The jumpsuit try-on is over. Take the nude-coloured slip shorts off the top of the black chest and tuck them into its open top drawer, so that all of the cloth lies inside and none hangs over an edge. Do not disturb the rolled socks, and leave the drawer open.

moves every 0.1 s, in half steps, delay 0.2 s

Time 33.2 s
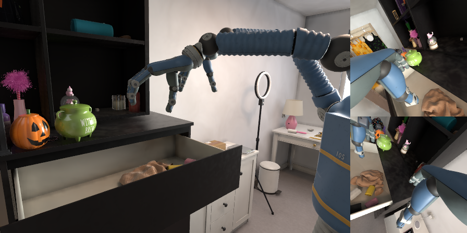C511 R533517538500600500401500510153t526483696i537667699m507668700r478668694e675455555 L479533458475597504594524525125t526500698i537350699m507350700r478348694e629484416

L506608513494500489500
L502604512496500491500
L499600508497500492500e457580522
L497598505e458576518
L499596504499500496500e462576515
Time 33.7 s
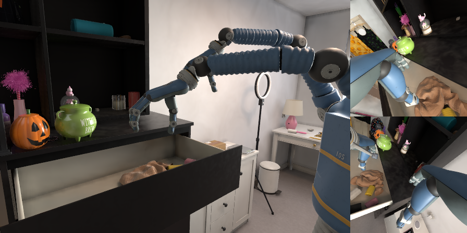C511 R533517538500600500401500510153t526483696i537667699m507668700r478668694e675454555 L480558461484599500596515524125t526500698i537350699m507350700r478348694e624493420

L498594502497500496500e465578521
L499592504499500496500
L499592504497500496500
L498582502
L500564502498500498500
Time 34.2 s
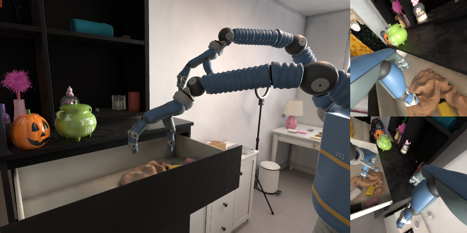C511 R533517538500600500401500510153t526483696i537667699m507668700r478668694e675454555 L479579462488599498596512524125t526500698i537350699m507350700r478348694e619503422

L502538500
hold
L506502499
hold
hold
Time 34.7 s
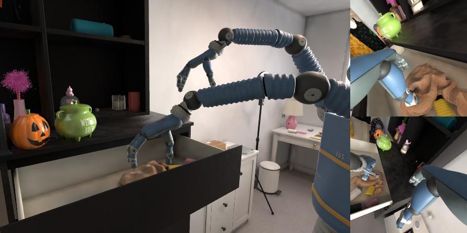C511 R533517538500600500401500510153t526483696i537667699m507668700r478668694e675454555 L478591462490599497597511524125t526500698i537350699m507350700r478348694e617507424

hold
hold
hold
L510494498
hold
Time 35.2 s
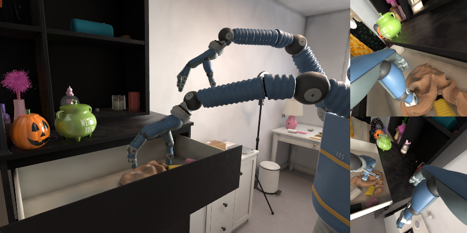C511 R533517538500600500401500510153t526483696i537667699m507668700r478668694e675454555 L478591462490599497597511524125t526500698i537350699m507350700r478348694e617508424

hold
hold
L506496499
hold
Lt500496500i500504500m500502500r500501500
L506504499t500494500i500506500m500505500r500504500
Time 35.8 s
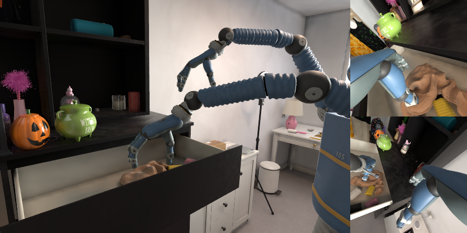C511 R533517538500600500401500510153t526483696i537667699m507668700r478668694e675454555 L478591462490599497597511524125t526500698i537350699m507350700r478348694e618507423

L506516499t500494500i500506500
L506532499t500494500i500506500m500505500r500504500
L506542499t500494500i500506500m500505500r500504500
L506546499t500495500i500506500m500505500r500504500
L506544499t500495500i500506500m500505500r500504500
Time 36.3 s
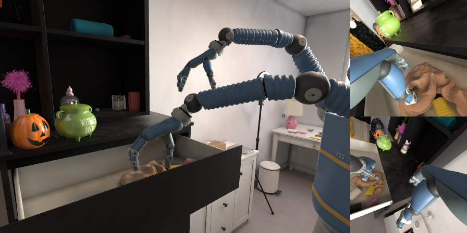C511 R533517538500600500401500510153t526483696i537667699m507668700r478668694e675454555 L478596463490599497597511524108t527492698i537359699m507357700r478353694e617508424

L506542499t500495500i500506500m500505500r500504500
L506542499t500495500i500506500m500505500r500504500
L506540499t500495500i500506500m500505500r500504500
L506536499t500495500i500505500m500505500r500504500e482558503
L504524497t500495500i500505500m500505500r500504500e484554501
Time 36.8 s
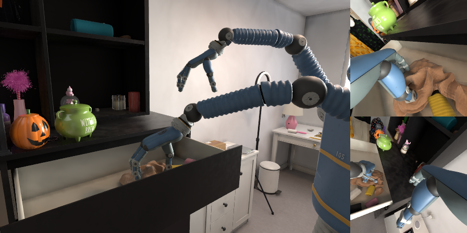C511 R533517538500600500401500510153t526483696i537667699m507668700r478668694e675454555 L478606463490599497597511524093t527485698i537368699m507365700r478360694e616512425

Lt500496500i500505500m500505500r500505500e486546502
Lt500496500i500505500m500505500r500505500
Lt500496500i500505500m500505500r500505500
Lt500496500i500505500m500505500r500505500
Lt500496500i500504500m500505500r499505500
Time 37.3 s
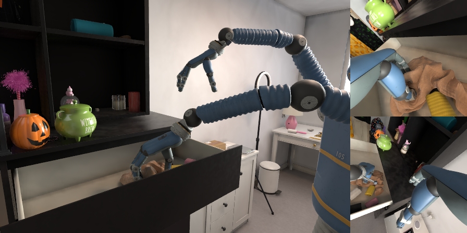C511 R533517538500600500401500510153t526483696i537667699m507668700r478668694e675454555 L478609462490599497597511524080t526480698i537375699m507372700r479367694e615514424

L506498499t500496500i500504500m500505500r499505500
Lt500496500i500504500m500505500r500505500
Lt500496500i500504500m500505500r500505500
Lt500496500i500504500m500505500r500505500
Lt500496500i500504500m500505500r500505500
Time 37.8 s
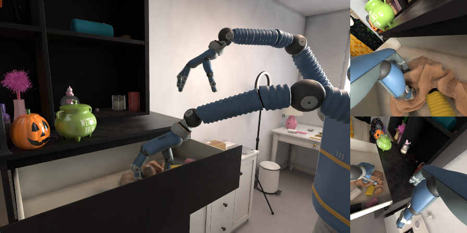C511 R533517538500600500401500510153t526483696i537667699m507668700r478668694e675454555 L478609462490599497597511524071t526476698i537381699m507378700r478374694e615514424

Lt500495500i500504500m500505500r500506500
Lt500495500i500504500m500506500r500506500
Lt500495500i500504500m500506499r500506500
Lt500495500i500504500m500506499r500506500
Lt500495500i500504500m500506500r500506500
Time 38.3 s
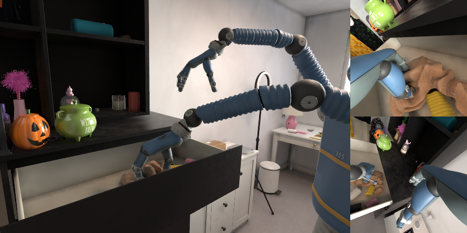C511 R533517538500600500401500510153t526483696i537667699m507668700r478668694e675454555 L478609462490599497597511524060t526471698i537387699m507384700r478382694e615514424

Lt500495500i500504500r500506500
Lt500495500i500505500m500505500r500506500
Lt500495500i500505500m500506499r500506500
Lt500494500i500505500m500506500r500506500
Lt500494500i500505500m500506500r500506500
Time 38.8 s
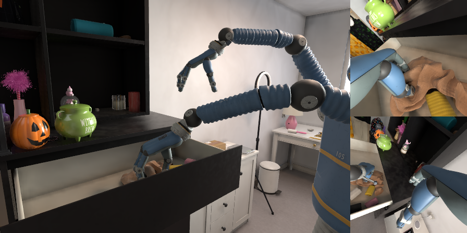C511 R533517538500600500401500510153t526483696i537667699m507668700r478668694e675454555 L478609462489599497597511524047t526465698i537393700m508392700r478392694e615514424

Lt500494500i500505500m500505500r500506500
Lt500493500i500506500m500506499r500506500
Lt500493500i500506500m500506500r500506499
Lt500493500i500506500m500506500r500506499
Lt500492499i500507499m500506499r500506500
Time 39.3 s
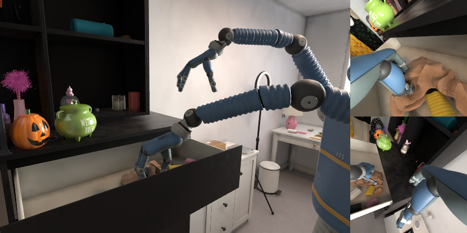C511 R533517538500600500401500510153t526483696i537667699m507668700r478668694e675454555 L478609462489599497597511524033t526458699i537400700m507399700r478402694e615514424

Lt500492499i500508499m500507499r500505500
Lt500492499i500507499m500507499r500505500
Lt500493500i500506500r500506500
Lt500499499i500506499m500507499r500505500
Li500507499m500502499r500506500
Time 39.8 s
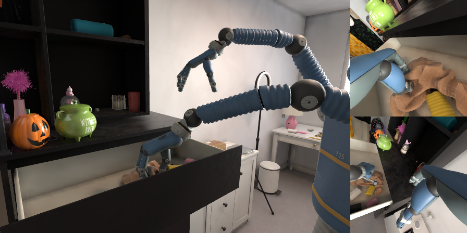C511 R533517538500600500401500510153t526483696i537667699m507668700r478668694e675454555 L478609462489599497597511524021t527452699i537406700m507405700r478409694e615514424

Li500508499r500506500
Lr500506500
Lt500493499i500503499m500502499r500500499
Lt501481496i500509496m500506498r500499499
Lt502470492i500515494m500509497
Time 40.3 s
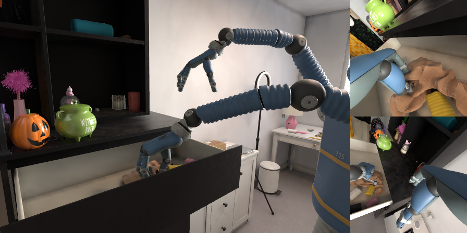C511 R533517538500600500401500510153t526483696i537667699m507668700r478668694e675454555 L478609462489599497597511524021t527455698i537412701m507406700r478417694e615514424

Lt503467490i499518493m500510496r500501500
Li499518493m500509496
Lt503472491i499519493m501509497r500503500
L506494501m501509497
L506480499t503471490i499520493m501510497r501504499
L504462499500498502500i499520492
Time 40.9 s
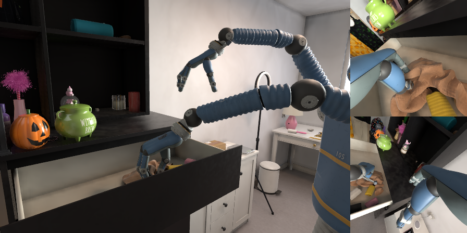C511 R533517538500600500401500510153t526483696i537667699m507668700r478668694e675454555 L478609462489599497596511524009t527446697i537412700m507410699r477415694e615514424

L502440498499498504500t503470490i499521492m500510496r501504499
L500424498499498506500
L499412496499498506500i498521492
L497410492497498509500t503470489m501509496r500503499
L494408489497498509500
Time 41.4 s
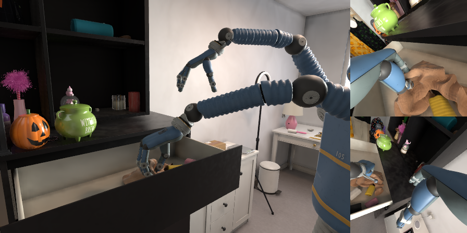C511 R533517538500600500401500510153t526483696i537667699m507668700r478668694e675454555 L477601462487599496596513524006t527445697i538413700m507413699r478417695e617509425

L491408485496498511500i498522492e500504502
L488406480496498513500t503469490
L487404472497496515500m500509496
L484400466497496515500t503468489
L481398465495496517500i499523491m500510496
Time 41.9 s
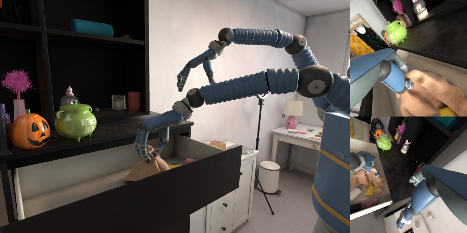C511 R533517538500600500401500510153t526483696i537667699m507668700r478668694e675454555 L474580459479598494594522526006t527446698i537414701m507414699r478417694e621500424

L479396461493496519500t503468489
L481400461493496519500
L481402463493496519500t503467489i497524491m501510496
L484414466495496517500
L487430474496496513500e486528502
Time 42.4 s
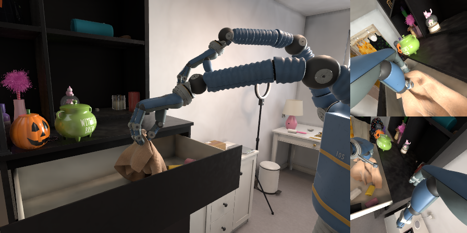C511 R533517538500600500401500510153t526483696i537667699m507668700r478668694e675454555 L468559451467594489590535527006t527445698i539413701m506414700r478417695e624493424

L493454481497496509500t504466488i499525491m502511495e484534501
L498476490e482538501
hold
L506496499
Lm500511495
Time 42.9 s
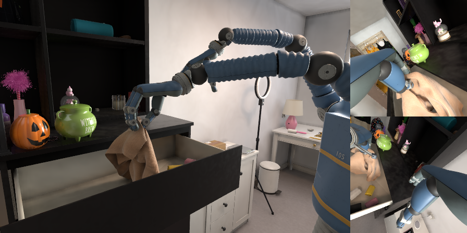C511 R533517538500600500401500510153t526483696i537667699m507668700r478668694e675454555 L464547446461591486586542529006t526447699i537416701m508415700r478417694e625492423

L508494501500500502500
hold
Lt504464488
hold
hold
